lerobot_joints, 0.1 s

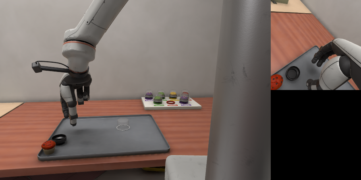R joints -59 20 113 -65 26 74, 425 500 894, 4 1 -100, 88 48 4, 54, tips 21 29 177, 34 104 178, 9 104 178, -14 57 94, -30 55 85. Torso joints 491. Base. Camera -215 249 1143, 97 2 -22, 3 -100 0
{"j1.pos": -59.1, "j2.pos": 19.5, "j3.pos": 113.4, "j4.pos": -65.3, "j5.pos": 26.1, "j6.pos": 74.4, "grip.pos": 40, "thumb_x.pos": 20.9, "thumb_y.pos": 28.5, "thumb_z.pos": 176.5, "index_x.pos": 34.1, "index_y.pos": 104.2, "index_z.pos": 178.0, "middle_x.pos": 9.1, "middle_y.pos": 104.1, "middle_z.pos": 177.8, "ring_x.pos": -14.1, "ring_y.pos": 57.1, "ring_z.pos": 93.7, "little_x.pos": -30.4, "little_y.pos": 55.3, "little_z.pos": 84.9, "t1.pos": 490.7, "forward.pos": 0.0, "left.pos": 0.0, "turn_left.pos": 0.0}

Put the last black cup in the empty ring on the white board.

{"j1.pos": -62.7, "j2.pos": 22.0, "j3.pos": 111.6, "j4.pos": -65.4, "j5.pos": 26.3, "j6.pos": 75.1, "grip.pos": 40, "thumb_x.pos": 21.0, "thumb_y.pos": 28.4, "thumb_z.pos": 176.5, "index_x.pos": 34.1, "index_y.pos": 104.2, "index_z.pos": 178.0, "middle_x.pos": 9.1, "middle_y.pos": 104.1, "middle_z.pos": 177.8, "ring_x.pos": -14.2, "ring_y.pos": 57.6, "ring_z.pos": 93.1, "little_x.pos": -30.1, "little_y.pos": 55.4, "little_z.pos": 85.0, "t1.pos": 490.7, "forward.pos": 0.0, "left.pos": 0.1, "turn_left.pos": 0.0}
